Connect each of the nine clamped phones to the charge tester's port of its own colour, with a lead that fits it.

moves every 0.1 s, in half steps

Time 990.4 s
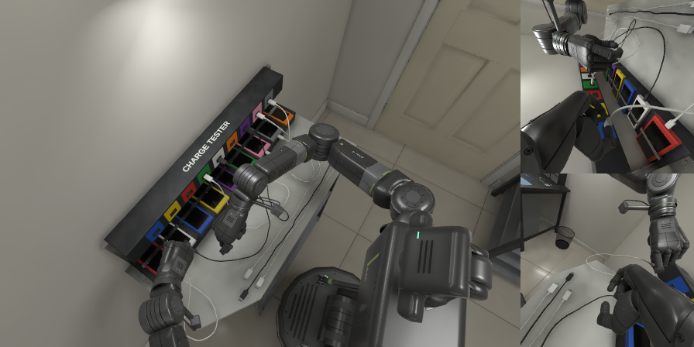C561 R480726317499599487440489421011t517528607i517565608m506543574r490541566l478540559e547705390 L438711305442571540443499418005t518467606i518440608m507455562r490456555l478458550e480680195

R571486596509496497500 L560496583
R571486596510496498500 L556500584498502501500e486474562
R570486594508496499500 L554500585
R570488594508496499500 L550506586
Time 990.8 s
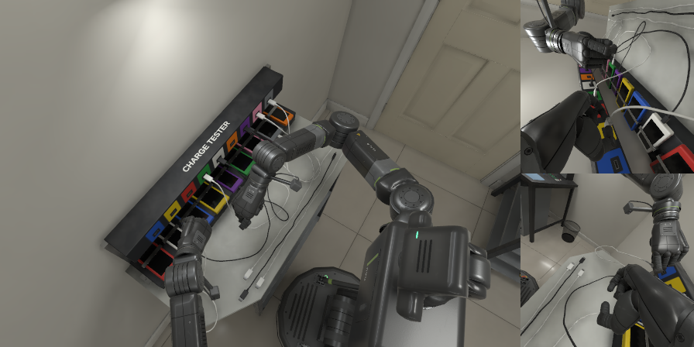C561 R491724333499600493442493419011t517528607i517565608m506543574r490541566l478540559e563703400 L446712319442571540442498419005t518467606i518440608m507455562r490456555l478458550e477676207

R569486592510496498500 L546508587
R565488585510496498500e583474530 L540510588e498488584
R559488575508496497500e576474522 L532510584500502500500e498490584
R544490558506496498500 L510508575
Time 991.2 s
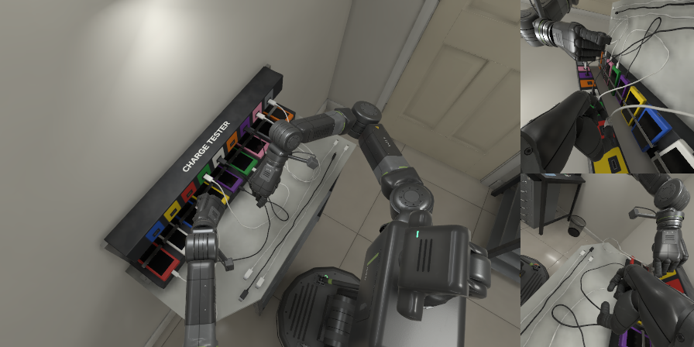C561 R505722352500600498444499417011t517528607i517565608m506543574r490541566l478540559e579699406 L455714338443572540441498419005t518467606i518440608m507455562r490456555l478458550e476674222

R531492540504498499500 L490508561
R516496520 L474506541
R506496506502500499500 L475504524
L484500510
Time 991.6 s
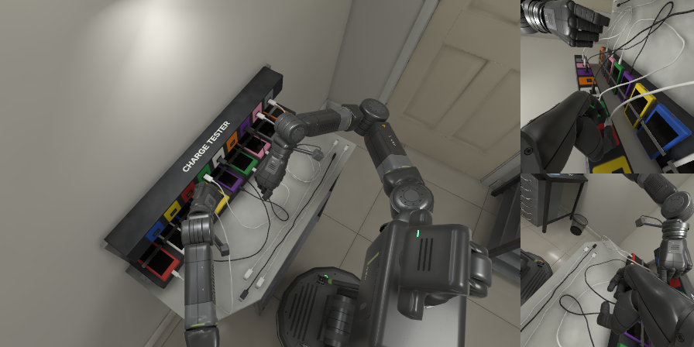C561 R507721356500600500444500417011t517528607i517565608m506543574r490541566l478540559e585697407 L450715346443572540441498419005t518467606i518440608m507455562r490456555l478458550e476677232

hold
L501498497500500500500
hold
hold
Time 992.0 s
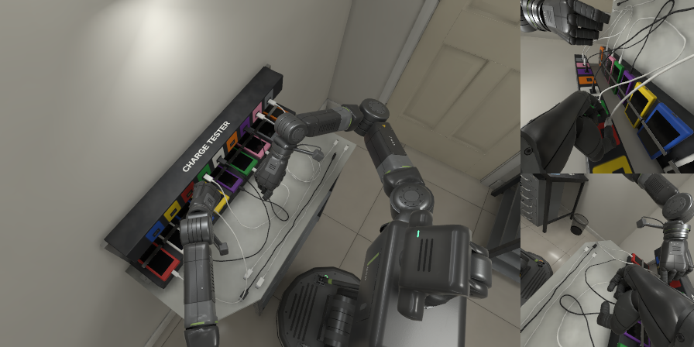C561 R508721356500600500445500417011t517528607i517565608m506543574r490541566l478540559e585697407 L450716347443572540441498419005t518467606i518440608m507455562r490456555l478458550e476677233

hold
R501498496
R498498494 L498498494
hold
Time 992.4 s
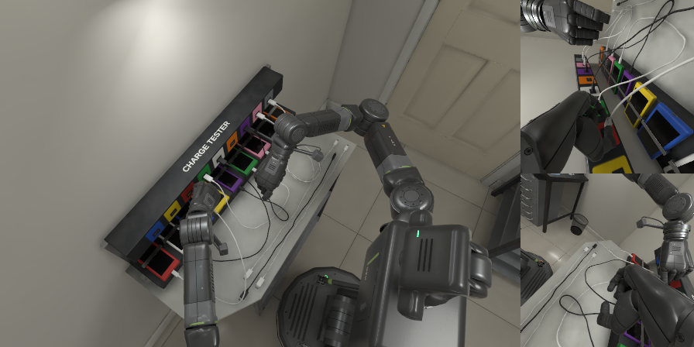C561 R507721356500600500445500417011t517528607i517565608m506543574r490541566l478540559e585697407 L450716346443572540441498419005t518467606i518440608m507455562r490456555l478458550e476677233

R498498494
hold
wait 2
L497496499501498497500
L492496501501498496500
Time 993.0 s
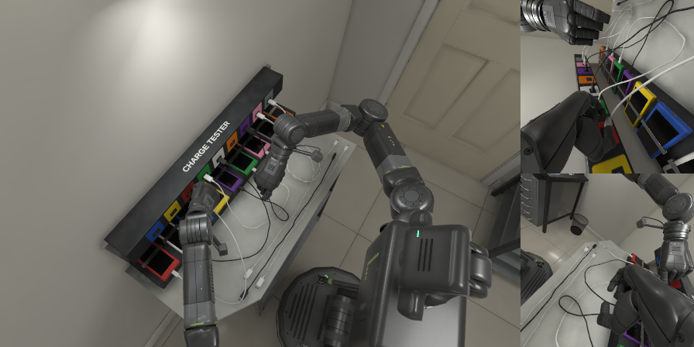C561 R507722355500600500445500417011t517528607i517565608m506543574r490541566l478540559e584697407 L450716346443572540441499419005t518467606i518440608m507455562r490456555l478458550e476677233

L488498502
L489498504
hold
hold
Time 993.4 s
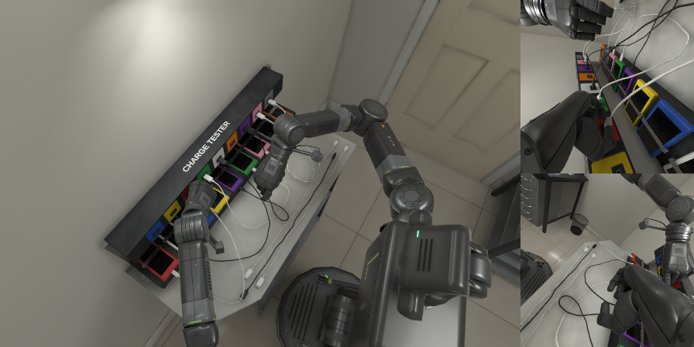C561 R507722355500600500445500417011t517528607i517565608m506543574r490541566l478540559e584697407 L447716347444573539442500419005t518467606i518440608m507455562r490456555l478458550e476679235

hold
hold
hold
Lt499495497i501505498
hold
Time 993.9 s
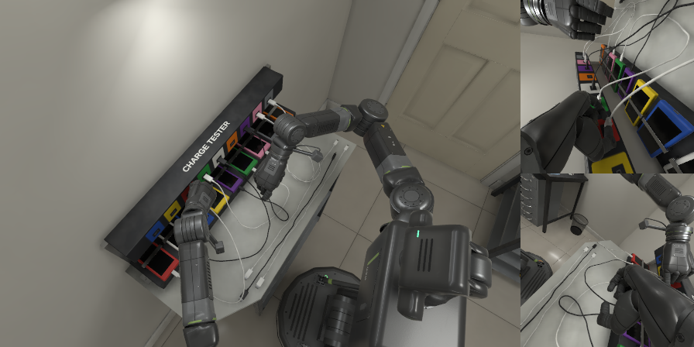C561 R507722355500600500445500417011t517528607i517565608m506543574r490541566l478540559e584697407 L448716347444573539442499419005t518467606i518440608m507455562r490456555l478458550e476679235

Lt500492496i502508496m500500501r500501501l501500501
Lt501488494i503512494
L499496498t501487494i502513493
hold
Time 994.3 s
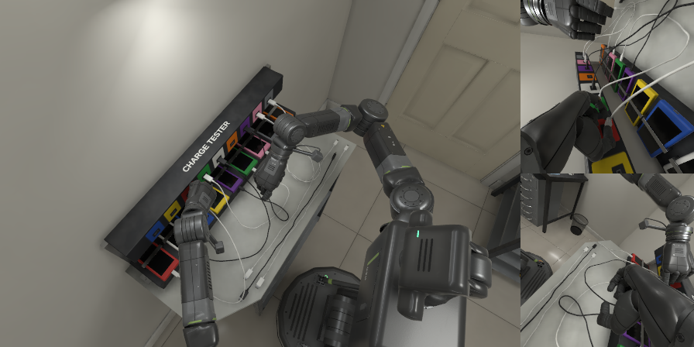C561 R507722355500600500445500417011t517528607i517565608m506543574r490541566l478540559e584697407 L447716347444573539442499419004t517466606i520440608m507455563r490457556l479458551e476679235

hold
L497498499t502486493i503513492r500499499
L497498499502502499500
L496498499t502485492i503515491
